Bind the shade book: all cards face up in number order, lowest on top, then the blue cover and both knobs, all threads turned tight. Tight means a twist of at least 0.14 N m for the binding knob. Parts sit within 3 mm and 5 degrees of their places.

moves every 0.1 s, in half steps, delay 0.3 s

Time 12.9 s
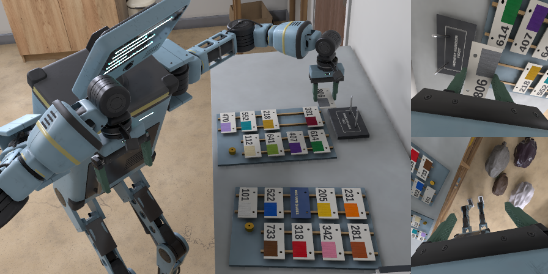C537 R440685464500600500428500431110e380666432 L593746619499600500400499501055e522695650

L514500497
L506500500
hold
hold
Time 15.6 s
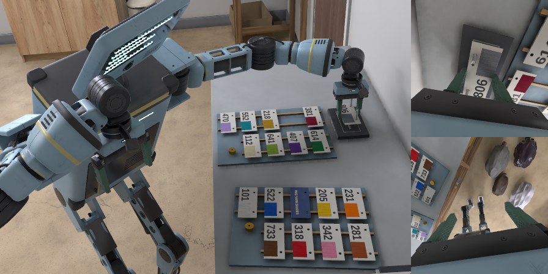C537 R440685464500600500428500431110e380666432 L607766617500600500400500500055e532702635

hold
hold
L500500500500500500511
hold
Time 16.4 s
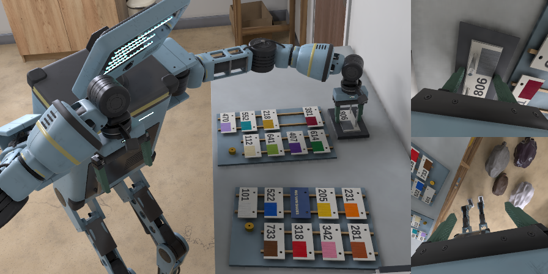C537 R439685464500600500428500431110e380666432 L607768618500600500400500500066e532703634

L499432499500502500500e501474507
L493408490
L485404476499502501500
L468430447
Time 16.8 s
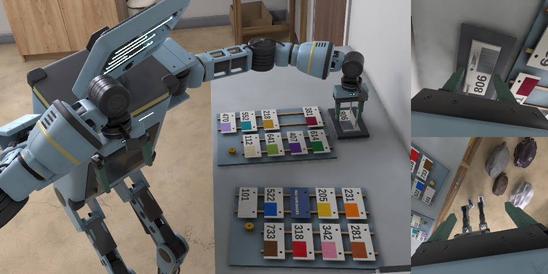C537 R440685464500600500428500431110e380666432 L607761617500600500400500501066e532701635

L453464420500502500500
L446490407
L442504403501502501500
L440510402500502503500
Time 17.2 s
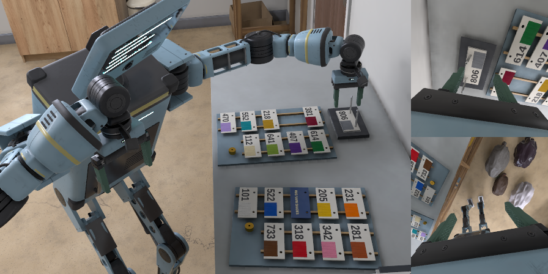C537 R440685464500600500428500431110e380666432 L599745604501600500400501502066e530697639

L440512402499502501500
L440512402499502501500
L440512402499504501500e513502476
L442510403
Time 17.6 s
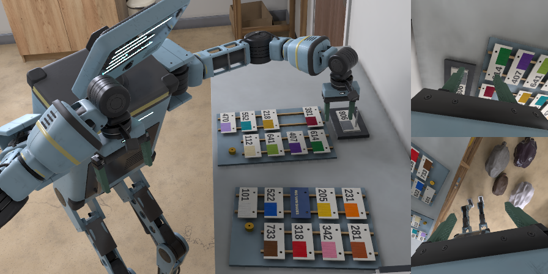C537 R440685464500600500428500431110e380666432 L588747586500600500400500503066e531698638

L442508403
L440510402500502500500
L442512403
L442512403499502501500
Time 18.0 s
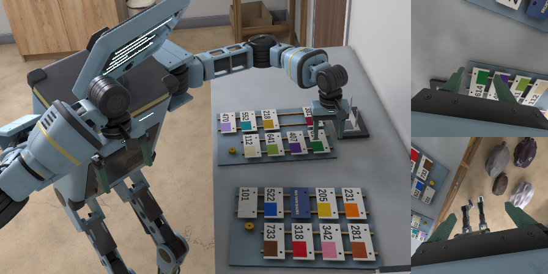C537 R439685464500600500428500431110e380666432 L575749565500600500400500505066e534699630

L440512405499502501500e519506434
L440510405500502500500
L442510403500502500500
L440512402
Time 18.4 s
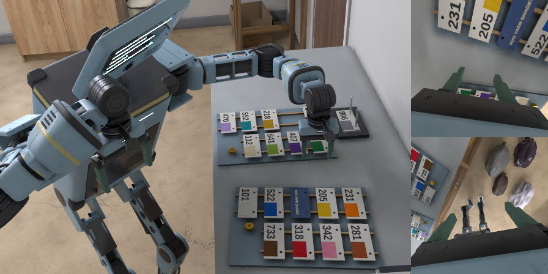C537 R440685464500600500428500431110e380666432 L561752542500600500400500506066e539702617

L442510403499502501500
L442510403
L440510405500502500500e495506409
L440512405500504500500e490502407
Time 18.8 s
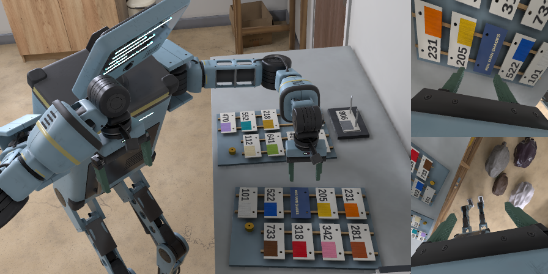C537 R440685464500600500428500431110e380666432 L548754520499600500400499508066e541705599

L443510405
L442512403499502499500
L442510406499502499500
L451508422
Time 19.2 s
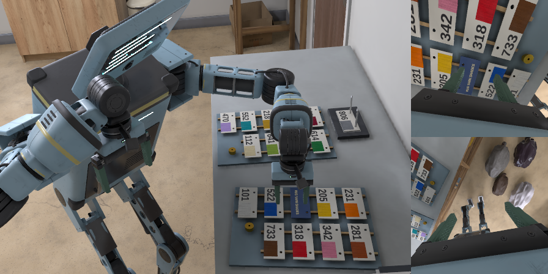C537 R440685464500600500428500431110e380666432 L535757499499600500400499510066e539706579

L463506442
L478504463
L488502479
hold
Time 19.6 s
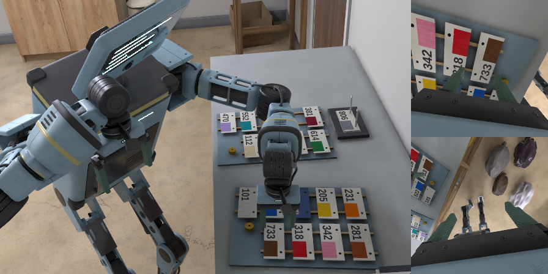C537 R439685464500600500428500431110e380666432 L525758484500600500401500510066e533708562

hold
L500500500
hold
hold
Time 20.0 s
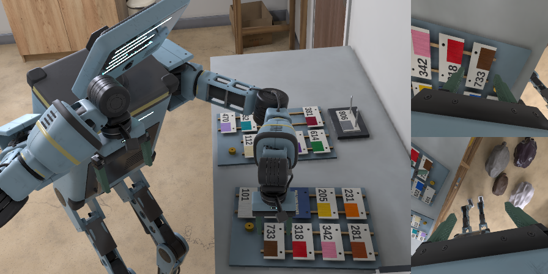C537 R439685464500600500428500431110e380666432 L524759482500600500401500510066e532708559

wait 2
L500520503500502500500e501502501
L501540504
L503544506
L503536503
L500528503
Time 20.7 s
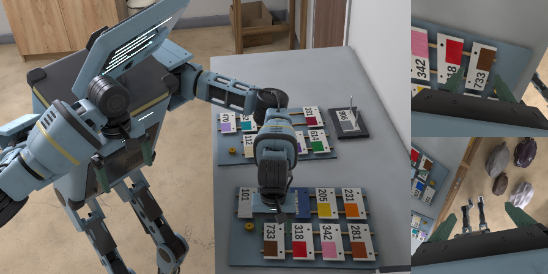C537 R439685464500600500428500431110e380666432 L524763483500600500401500511066e532709559

L500518500
L500510500
hold
hold
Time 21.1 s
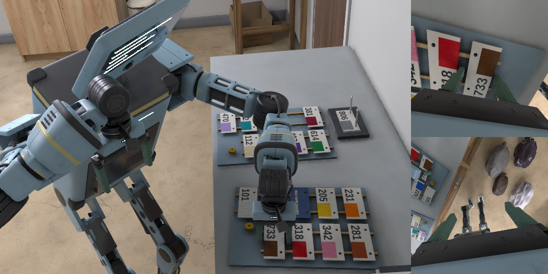C537 R439685464500600500428500431110e380666432 L525769483500600500401500511066e532712560

hold
L500500500500500500482
hold
hold
hold
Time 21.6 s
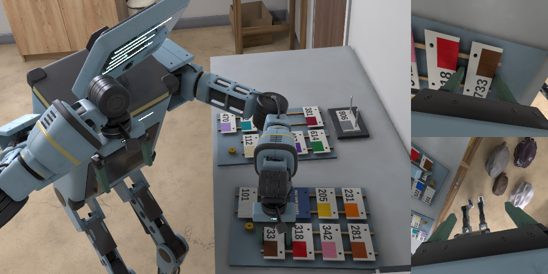C537 R439685464500600500428500431110e380666432 L525769483500600500401500511065e531713560

L501482501
L501450504500500500492
L515438527500498500500
L536456563
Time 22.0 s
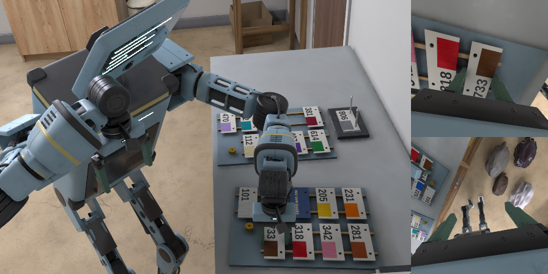C537 R440685464500600500428500431110e380666432 L525769483500600500401500511055e532712560

L553478588501498501500e536482588
L557492595501498501500
L555496597500498500500
L555500597500498500500
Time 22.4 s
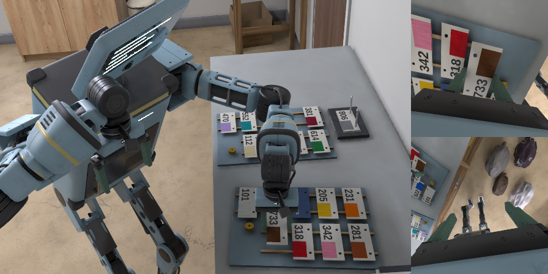C537 R439685464500600500428500431110e380666432 L532759495500600500401500510055e537707572

L557500598500498500500
L557502598501498501500
L558500600
L557500598501498499500e495482586
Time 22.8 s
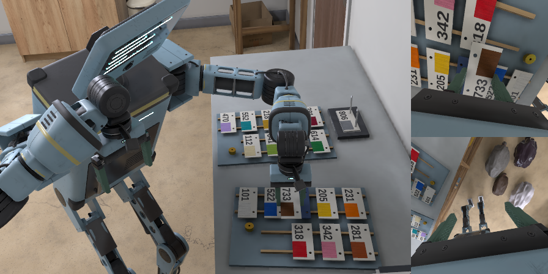C537 R439685464500600500428500431110e380666432 L544758516500600499400500509055e541707593

L555500597501496499500
L555498597
L557496598500498500500
L555490597500498500500
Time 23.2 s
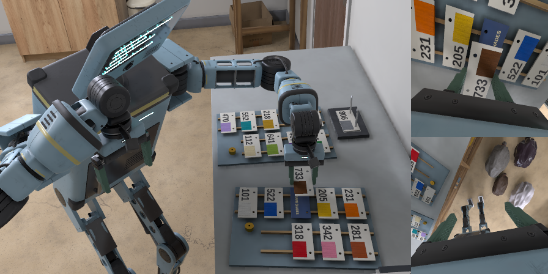C537 R439685464500600500428500431110e380666432 L556758537500600500400500507055e540704613

L555480597
L555472594501498499500
L554468593
L555464594501496501500
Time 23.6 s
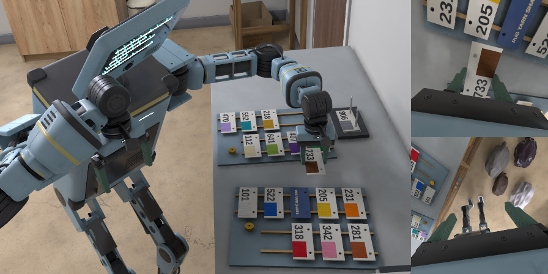C537 R440685464500600500428500431110e380666432 L566757556500600500400500506055e535701629

L555466594
L553474594
L555482597501498499500
L557490598
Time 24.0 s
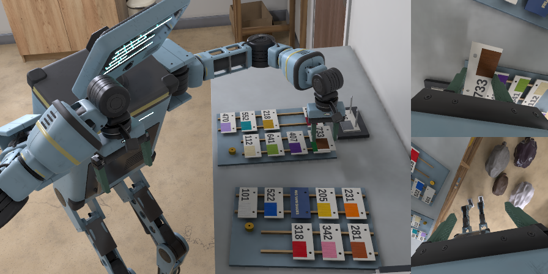C537 R439685464500600500428500431110e380666432 L580749579499600500400499504055e531698638

L555496597501498499500
L555500597
L550502588500498500500
L540502570500498500500
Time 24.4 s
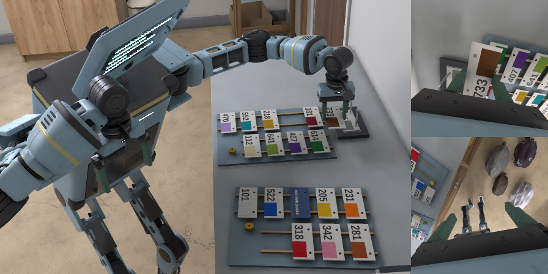C537 R439685464500600500428500431110e380666432 L592746600500600500400500502055e528697642

L528502548501498499500
L518502530
L510500516
hold
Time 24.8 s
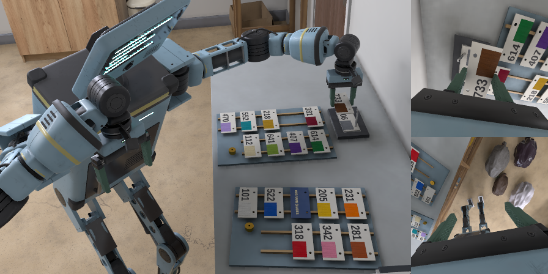C537 R440685464500600500428500431110e380666432 L601746616499600500400499501055e529697641

hold
hold
hold
hold
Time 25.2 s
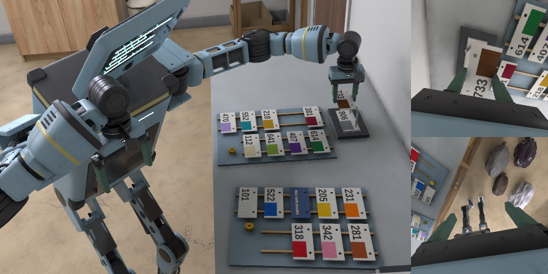C537 R439685464500600500428500431110e380666432 L602746618500600501400500501055e529697641

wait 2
L513504499e511496486
L525508500e517498472
L527508499
L517510500
L508512500
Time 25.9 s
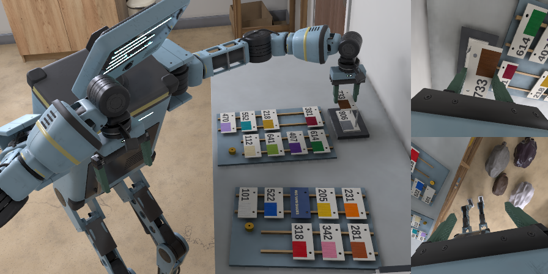C537 R439685464500600500428500431110e380666432 L605747617500600500400500501055e531697638

L503514500
L500516500
L500518500
L500518500
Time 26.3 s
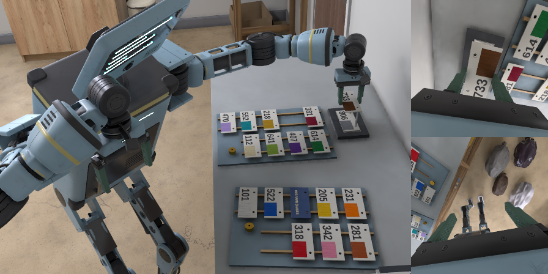C537 R439685464500600500428500431110e380666432 L607750617500600500400500501055e532698635

L500518500
L500522500
L500526500
L500532500
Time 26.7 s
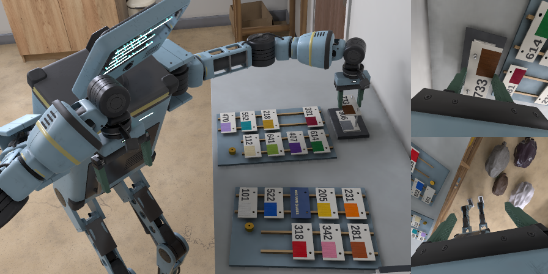C537 R439685464500600500428500431110e380666432 L607754617500600500400500501055e532699635

L500536500
L500540500
L500538500
L500528500
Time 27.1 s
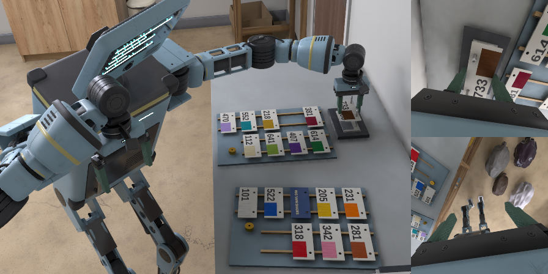C537 R439685464500600500428500431110e380666432 L607762617500600500400500501055e532701635

L500518500
hold
hold
hold
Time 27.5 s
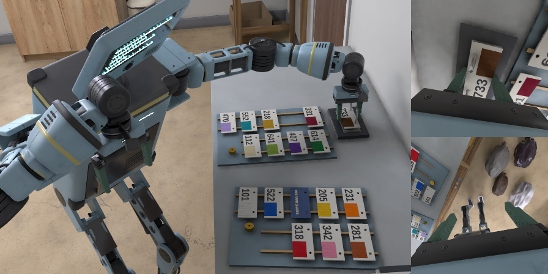C537 R440685464500600500428500431110e380666432 L607767618500600500400500501055e532703634

L500500500500500500511
hold
hold
hold
L500484500
